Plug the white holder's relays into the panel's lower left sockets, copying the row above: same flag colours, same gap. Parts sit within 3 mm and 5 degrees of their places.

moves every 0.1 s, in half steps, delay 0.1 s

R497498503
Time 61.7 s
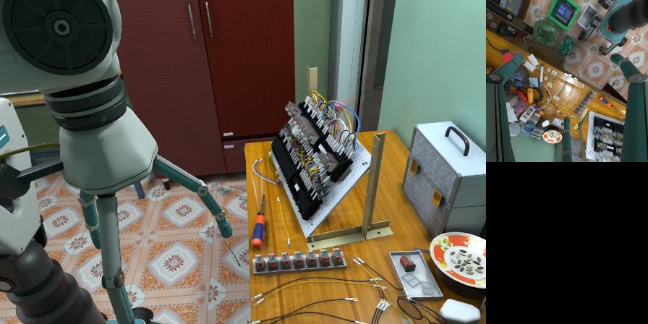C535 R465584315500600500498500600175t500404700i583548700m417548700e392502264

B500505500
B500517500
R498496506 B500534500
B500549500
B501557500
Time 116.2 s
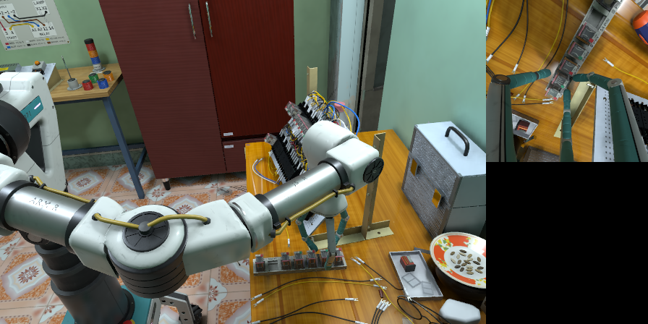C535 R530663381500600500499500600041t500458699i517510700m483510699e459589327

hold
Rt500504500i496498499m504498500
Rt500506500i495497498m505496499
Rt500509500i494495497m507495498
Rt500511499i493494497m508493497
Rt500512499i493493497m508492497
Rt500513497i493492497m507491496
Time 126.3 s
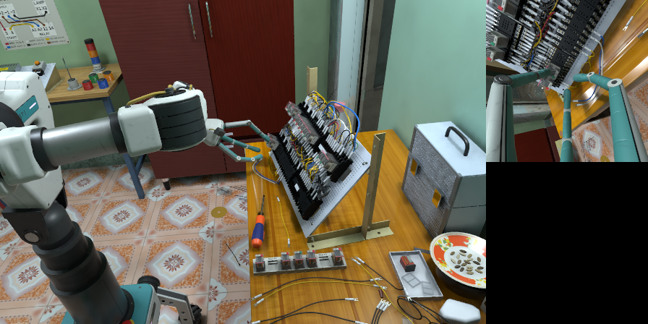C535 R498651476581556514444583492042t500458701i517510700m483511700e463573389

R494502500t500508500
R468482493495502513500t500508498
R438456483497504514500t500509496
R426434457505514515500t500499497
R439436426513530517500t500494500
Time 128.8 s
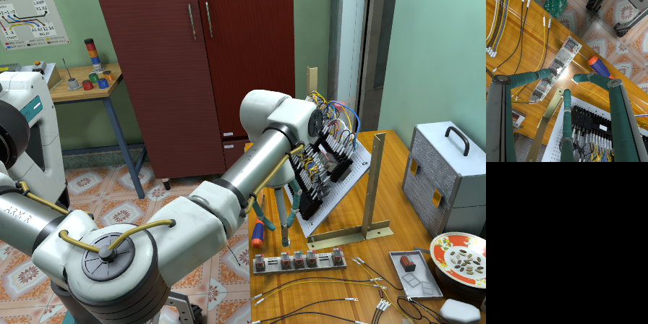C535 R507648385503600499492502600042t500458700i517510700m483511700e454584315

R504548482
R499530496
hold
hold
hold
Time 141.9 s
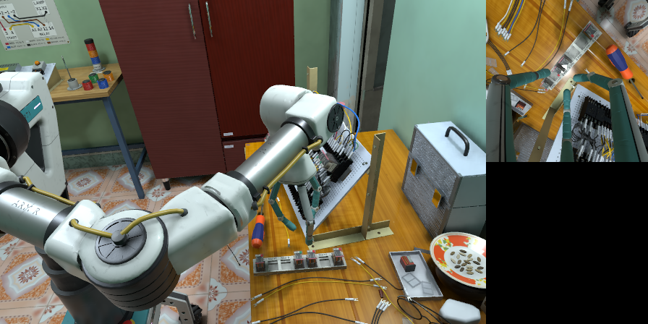C535 R519646383506600496486505599042t500458699i517510699m483510699e457583319

R522560486509522510500
R510548495
R502528501
hold
hold
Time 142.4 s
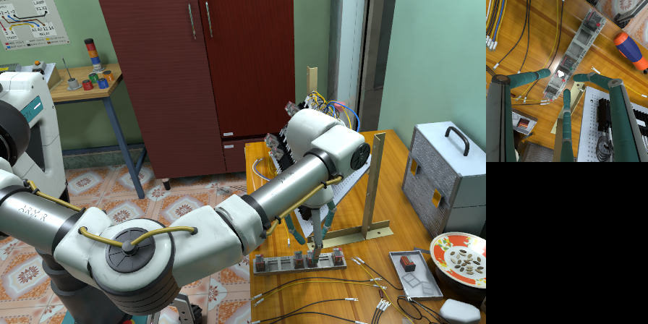C535 R523656381500600501498499600042t500458699i517510699m483510699e457589321

hold
R497514501498502499500
R497528503
R497540503
R499538504
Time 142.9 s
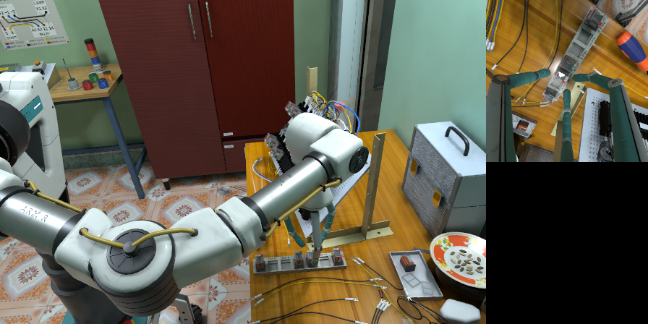C535 R523658381500600500499500600042t500458699i517510699m483510699e457589321

R497526501
hold
hold
hold
hold
Rt500514500i490494500m510494500
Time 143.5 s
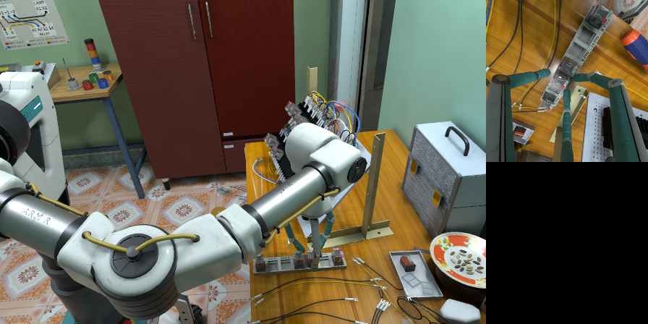C535 R523663381500600500499500600042t500458699i517510699m483510699e456592321

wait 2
Rt500504500i496498500m504498500
Rt500506499i495496499m505496499
Rt500509499i494495499m507495499
Rt500510498i494493497m507493497
Rt500512498i493492497m507492497
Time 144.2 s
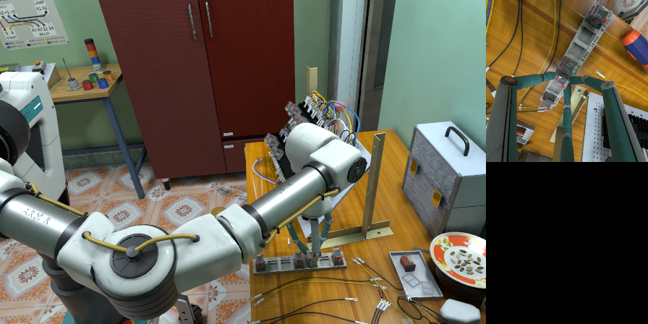C535 R523663381500600500499500600020t500469700i508506701m492506701e456592321

Rt500513497i493491495m507491495
Rt500514497m506490495
hold
hold
hold
R499476502
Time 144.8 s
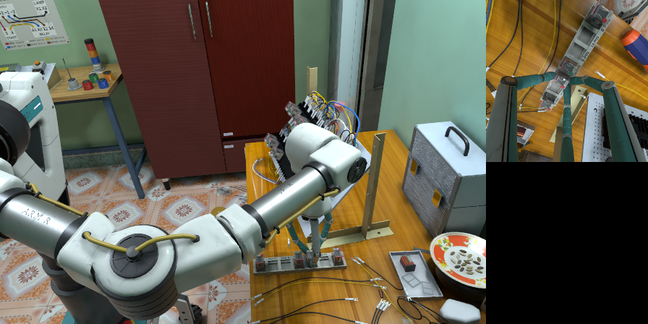C535 R523663381500600500499500600019t500470700i507505699m493505699e456592321

R497450503
R490414505497494497500
R476396508494488494500
R452408515488472487500e496450475
R431434522481458481500
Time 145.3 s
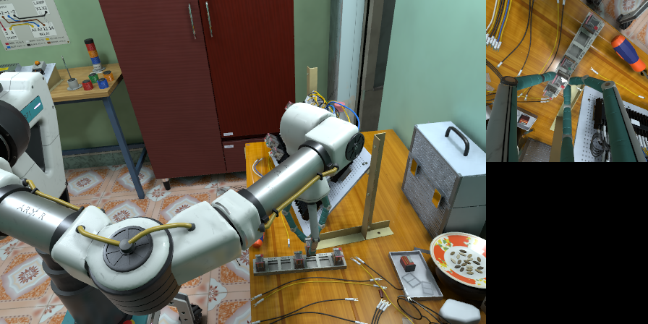C535 R521650382503600499495502600019t500470700i507505699m493505699e457587320

R420466534476448477500
R425484546475444474500
R436490560476444472500
R448494571476442472500
R455494580476442472500
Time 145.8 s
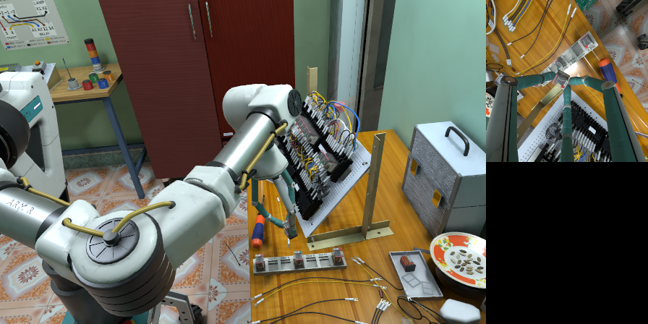C535 R509644389523597488462521590019t500470700i507505699m493505699e456581317

R461494586475442474500
R466494590475444474500
R472494592475444474500
R475494595476444472500
R475494595476442472500
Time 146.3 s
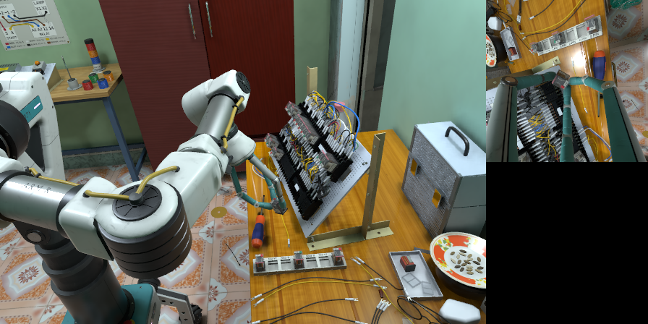C535 R504643406546588485437544564019t500470700i507505699m493505699e461578327

R476494598476442472500
R478494598476442471500e519476566
R480494599478442471500e515474565
R481496597476442472500
R482494600476442472500
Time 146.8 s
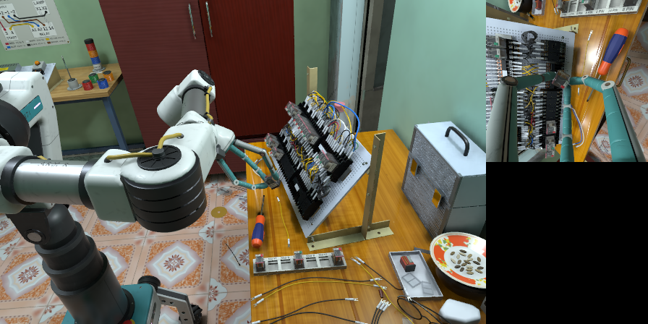C535 R501641426567574495429565527019t500470700i507505699m493505699e465574341

R483498604478444473500
R489502611481452476500
R493506612485462482500e506494580
R497508599489476488500
R501508577494486494500
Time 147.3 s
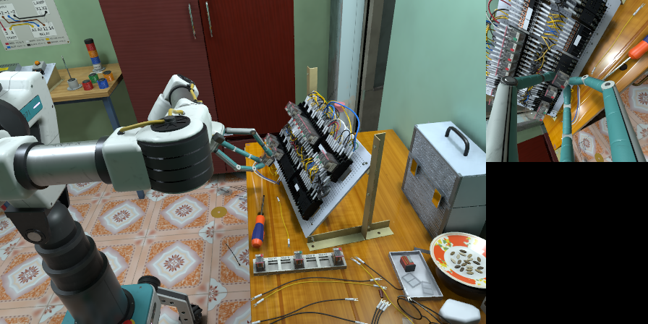C535 R499641448577563510438578494019t500470700i507505699m493505699e467570357

R501506547
hold
hold
hold
R497496501501500498500
hold
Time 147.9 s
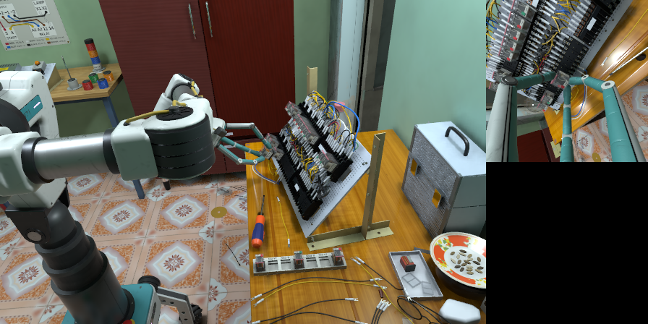C535 R500642456578561512439579490019t500470700i507505699m493505699e467571365

R497498501
hold
R501502503501500498500
R508510503501498492500
R520520505501498490500
